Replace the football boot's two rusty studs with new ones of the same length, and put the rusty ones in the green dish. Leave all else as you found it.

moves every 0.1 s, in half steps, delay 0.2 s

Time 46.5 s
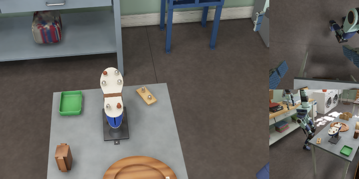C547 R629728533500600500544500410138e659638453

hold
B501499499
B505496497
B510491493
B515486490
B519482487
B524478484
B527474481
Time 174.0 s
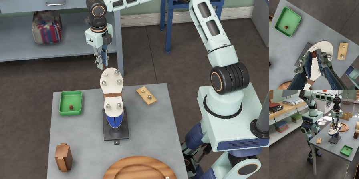C547 R459748525500600500564500577015e544673543

R408566506500522502500e417560480
R406570506502522504500e419566476
R406576508502522504500
R410576506502522502500
R424576505502522502500
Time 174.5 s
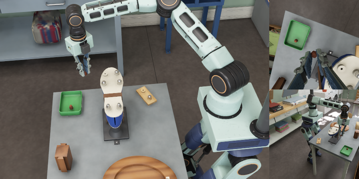C547 R437762527501600499577500563015e523687537

R442572505502520504500
R464558504502516504500
R482540503502510504500
R494520500
R500506500500502500500
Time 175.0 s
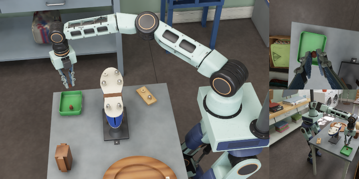C547 R419781528501600500588499548015e506704526

hold
hold
R498516502
R498534502
R498556504e500532508
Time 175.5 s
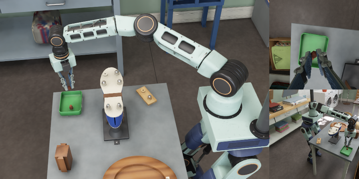C547 R418784528500600500589500546015e505705526

R500566504
R500566506500500502500
R500558504
R500544504
R498530502
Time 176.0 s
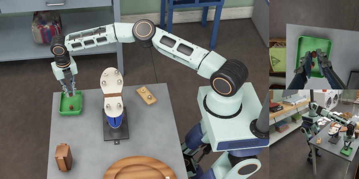C547 R418798529500600500589500546015e504713527

R498514500
R500504500
hold
hold
R500502500500500500513
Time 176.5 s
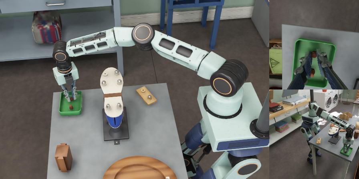C547 R418805529500600500589500546015e504716527

hold
hold
hold
hold
hold
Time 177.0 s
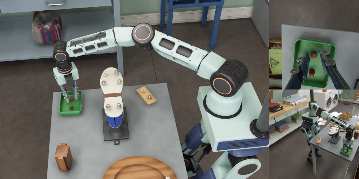C547 R418805529500600500589500546028e504716527

R500484500
R500464500
R500438500
R500414500e506460500
R500392500500502498500e508454494
R502378500500506498500e505450488
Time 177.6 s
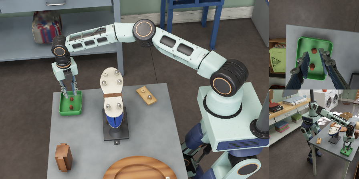C547 R418796529499600500589500546028e505712527

R508370500500508500500
R520376499498508500500
R542380500498510498500
R564392499500512498500
R588412500500512498500e584420542
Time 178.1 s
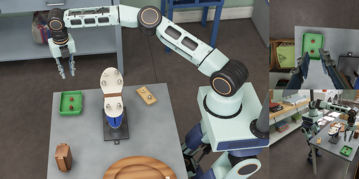C547 R421762529499600500591501540028e508696526

R606434501500512498500e602426549
R620458503498512498500e614428547
R626478500498512498500e618436537
R628492500498512498500e621444527
R630502500498512498500e621450517
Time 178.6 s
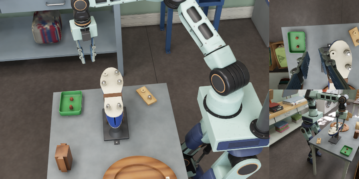C547 R448744529499600501595501530028e533674537

R628514500498512498500e616458507
R628524500498512496500e612466499
R628536500498512496500e610474495
R618550499498510498500
R606570499498512498500
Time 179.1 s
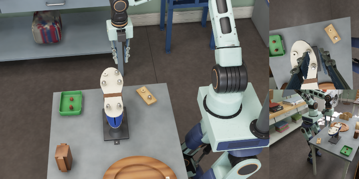C547 R483746529499600501598501519028e566660540

R592588500498512498500
R572604501498512498500
R550614500498510498500e501522524
R528612499498508498500e475530533
R512600499500508500500e461530532
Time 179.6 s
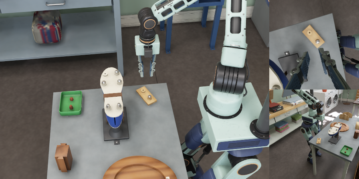C547 R507769529500600500600500508028e585659539

R504576500
R500550500
R500522500500502500500
hold
hold
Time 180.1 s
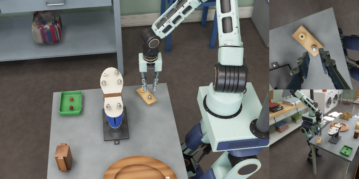C547 R510791529500600500600500503028e577666546

hold
hold
R498516500500500500497
R498532500
R500542502
R502544502
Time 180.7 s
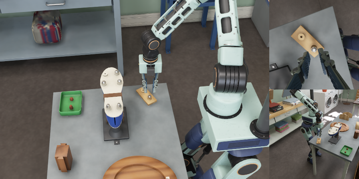C547 R510793529500600500600500503025e576667547

R500538500502500502500e483522515
R500528500
R500514498
hold
hold
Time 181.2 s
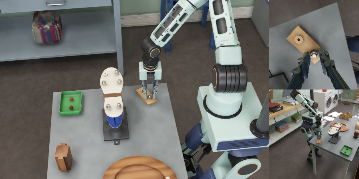C547 R510803529500600500600500503025e571673551

hold
R500500502500500500486
hold
R500500500
hold
hold
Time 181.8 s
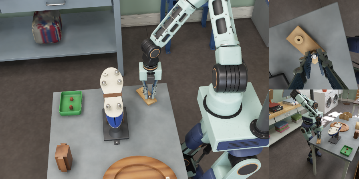C547 R510803529500600500600500503015e570673551

hold
R500500500500500500495
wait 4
R500486500
R500470500
R500450500500498500500
R500432500498494500500e539468476
R498406500498482498500e553466474
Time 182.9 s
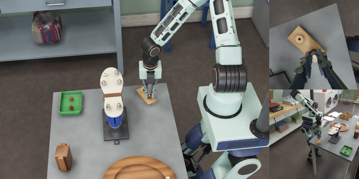C547 R510800529500600501600500503015e572671550

R494388500500468498500e555468472
R484378499500456498500e549476476
R474378497500450498500e534490488
R456382496498446498500e504500500
R436394493498446498500e472506509
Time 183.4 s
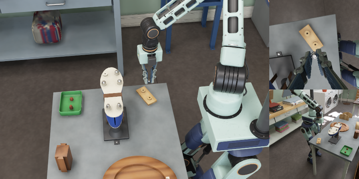C547 R508774529499600501597500524015e585662542

R411414490500446498500e435514517
R393432489500446500500
R381454489500446500500
R377470489500448500500
R385486489502448502500
